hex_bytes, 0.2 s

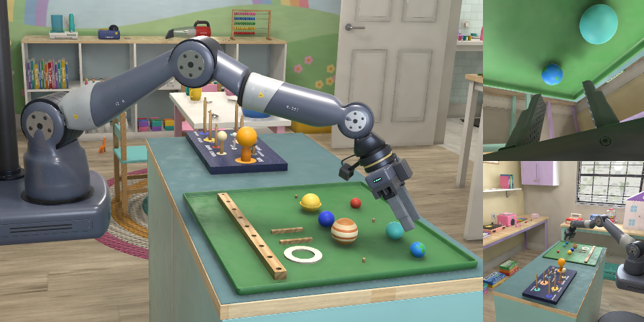R 346 448 1130, 51 83 -24, 43 0 90, 46. Base. Camera 523, 1 29 96, 100 -3 0

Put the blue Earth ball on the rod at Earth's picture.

7B27818C98117F97FE93C800800800
